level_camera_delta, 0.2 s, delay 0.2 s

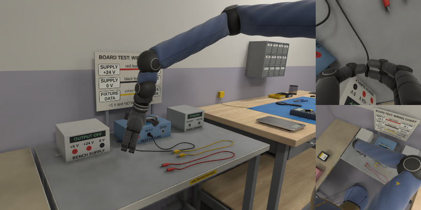R -106 377 813, -25 96 13, -9 12 -99, 2, tips 0 -15 159, 15 7 161, -15 11 161. Base. Camera 437, 1 23 97, 100 -3 0

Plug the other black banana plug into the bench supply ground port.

R458499501484551501498t500518488i500486491m500485491 B500500500
